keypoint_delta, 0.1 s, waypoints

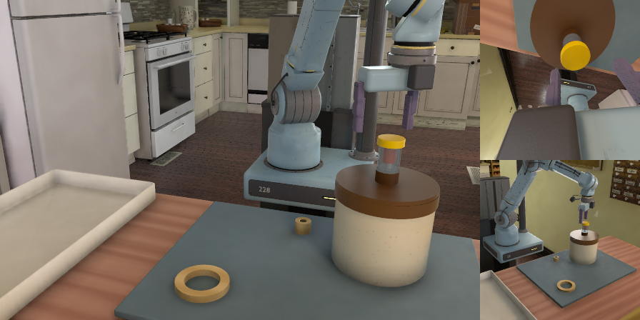R 262 188 713, 1 100 0, -99 1 -17, 72. Camera 1249, 0 34 94, 100 0 0

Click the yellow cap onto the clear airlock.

R489472550502500504503502504
